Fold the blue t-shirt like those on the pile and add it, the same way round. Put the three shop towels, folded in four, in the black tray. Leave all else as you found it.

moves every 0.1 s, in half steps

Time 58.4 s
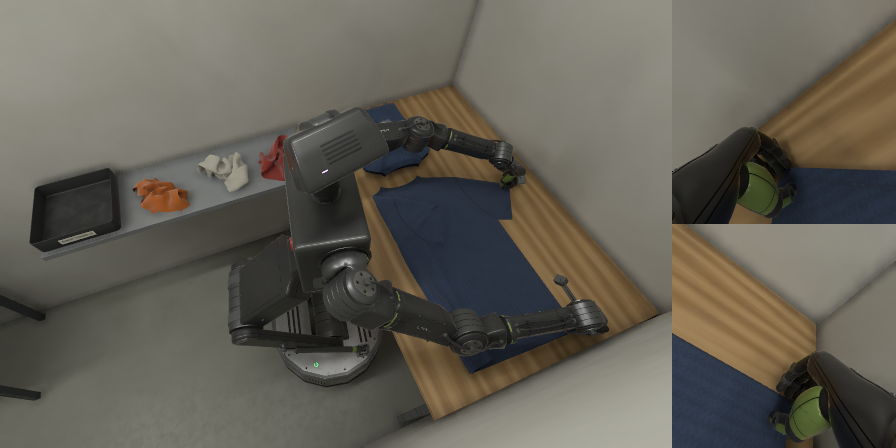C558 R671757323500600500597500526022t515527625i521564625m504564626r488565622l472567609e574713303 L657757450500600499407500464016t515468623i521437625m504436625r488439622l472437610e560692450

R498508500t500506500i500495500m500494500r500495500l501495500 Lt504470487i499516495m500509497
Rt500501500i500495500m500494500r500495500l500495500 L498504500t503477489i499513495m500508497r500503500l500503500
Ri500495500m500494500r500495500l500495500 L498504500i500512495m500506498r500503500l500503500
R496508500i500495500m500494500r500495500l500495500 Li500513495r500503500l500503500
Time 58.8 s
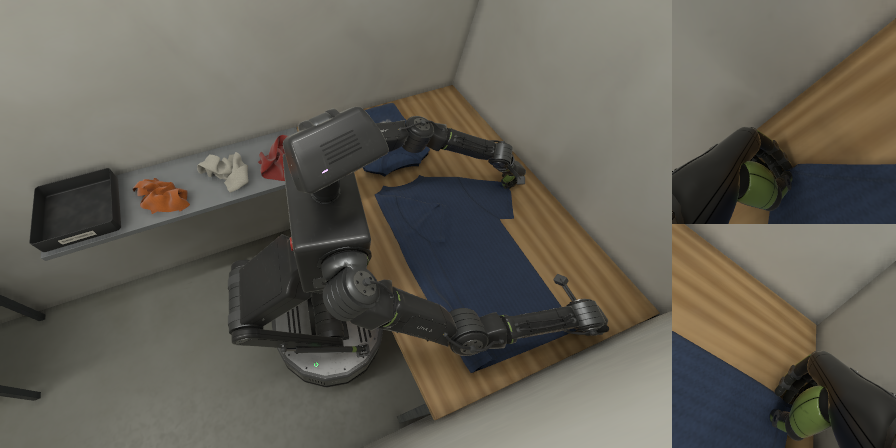C558 R672757323500600500597500526015t514528625i521559625m504558626r488560622l472561609e575713303 L657758450501600500407500464000t516454619i520442623m504443623r488441622l472439610e560692450

R496506500i500495500m500494500r500495500l500495500 L496506500t503481491i499514495m500505499r500502500l500502500
Ri500494500m500494499r500495500l500495500 L496506500i498515495r500502500l500502500
Ri500494500m500493499r500495500l500495500 L496506500502500502500t503481490m501506498r500502500l500502500
R498508500i500494499r500495500l500495500 Lt503480490i499516494m501507498r500502500l500502500
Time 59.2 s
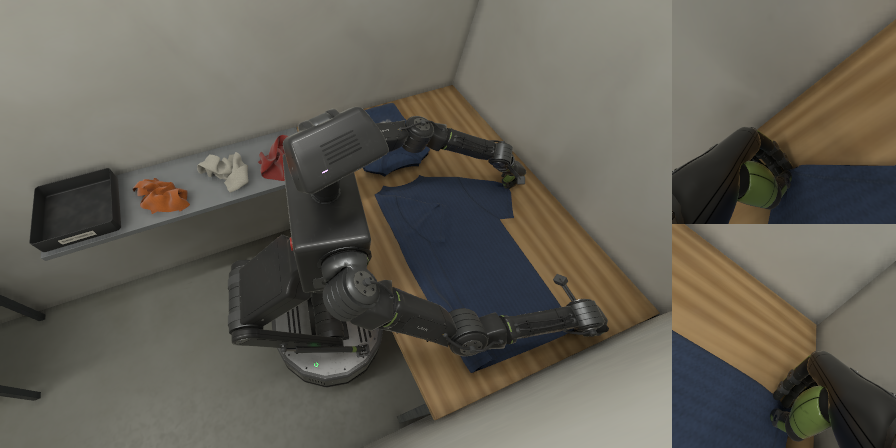C558 R671757323500600500597500526007t514529624i521552626m504549626r487553622l472554609e574713303 L657758449501600500407501464000t515453620i520442624m504444624r488444622l472443610e560692450

Rt501508498m500498499r500494500l500495500 Li500517493r500502500l501502500
Rt502522494i499490496m501496497 Lt504479489
Rt504534487i498484493m501493496 L496506502m501508497r500502500l500502500
Rt505534484i498483491m501491495 Li498518493
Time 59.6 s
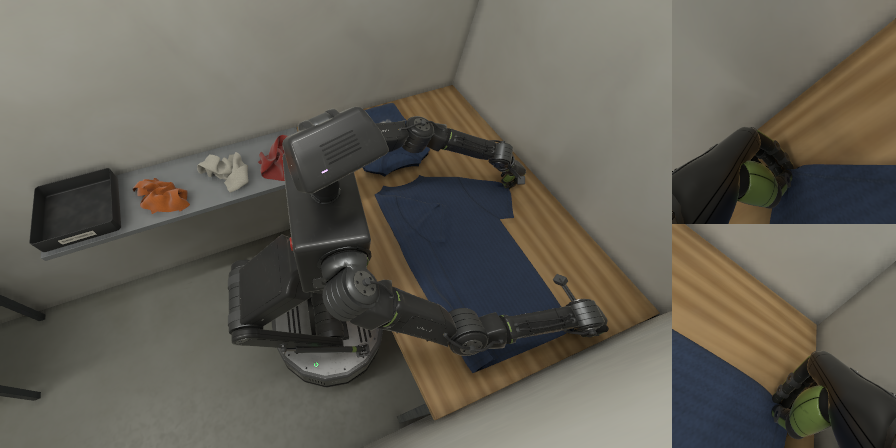C558 R671757323500600500597500526000t515534624i521548625m504548625r487547622l472549609e574713303 L657758450501600500407501464000t516453620i522442624m504444625r488447622l473445610e560692450

Rt505534484i498482491m501489495 Lt503479489m500508496
Rt505534484i498481491
Rt505534484 Lt504478488r500501500
Rt505535484i498480490 Lm501508496l500501500
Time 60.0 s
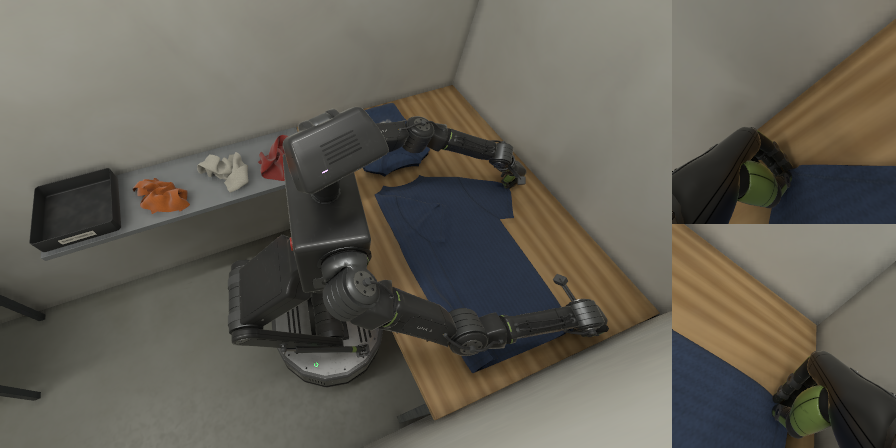C558 R672757323500600500597500526000t514534624i520548625m502547625r487547622l472549609e574713303 L657758449501600500407501464000t515453620i520442625m503445624r488448622l472446610e560692450

R496508498
Ri498480490 L496506502
Rt505536483
Li500519492
hold
L496504500
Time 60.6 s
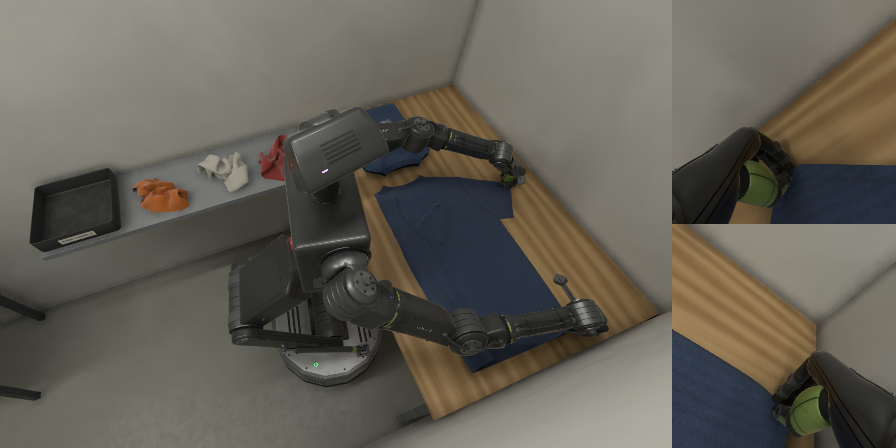C558 R672757323500600500597500526000t514534624i521548625m502547626r487547622l472549609e574713303 L657758450501600500407501464000t517453620i524443625m504445624r488448622l472447610e560692450

hold
L496506498t502478488
R496508498500500500500
hold
hold
hold
Lm501508496
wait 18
R496506498 L494500498
R496502498 L494496496
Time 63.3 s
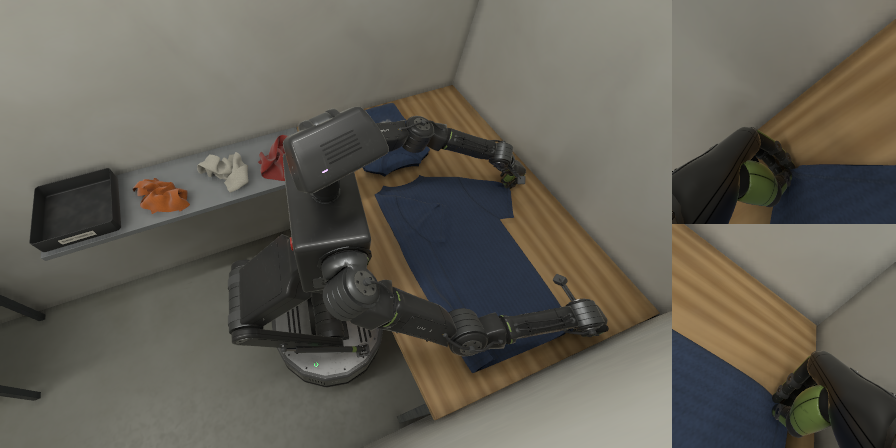C558 R672757323500600500596500526000t514535624i521548625m502547626r487547622l472549609e574713303 L657758450500600500407500464000t516452620i524443625m504445624r488448622l472447610e560691450

R496496498 L494486498
R494490498 L492476500
R494486498 L490470499
R494482498500500498500 L490472497
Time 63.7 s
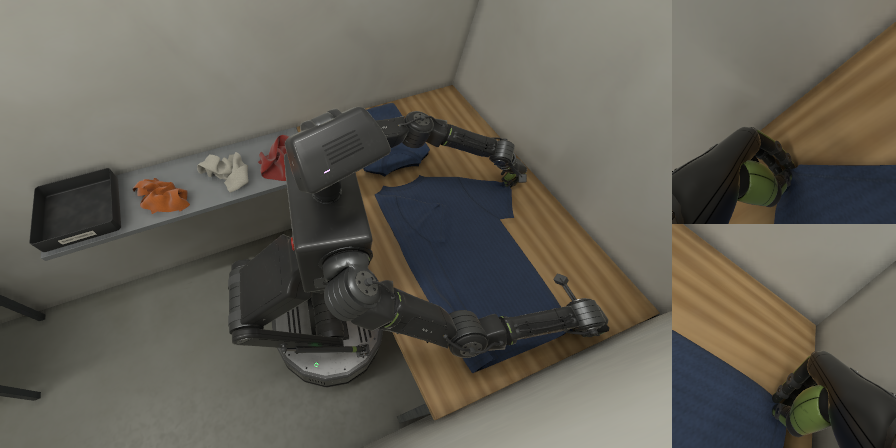C558 R671755323500600500597500526000t514535624i521548625m502547626r487547622l472549609e574714302 L656754449500600500407500464000t516452620i524443625m504445624r488448622l472447610e559689454

R494482498500500496500 L490472497500500498500
R492484498502500496500 L490472495500500496500
R492484500502500496500 L488474497500500496500
R492484500500500494500 L488476495500500496500
